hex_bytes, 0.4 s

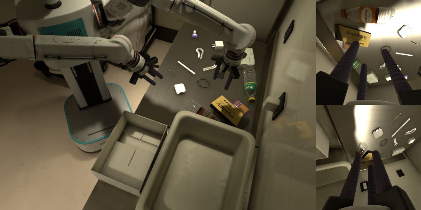R -7 777 642, 55 83 13, -43 15 89, 33. L 293 783 636, 0 100 0, -91 0 41, 65. Camera 1001, 0 84 54, 100 0 0

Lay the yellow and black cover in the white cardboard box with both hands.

59E7B6B7E7F65B4D90E7182163CA717F7806B3092C
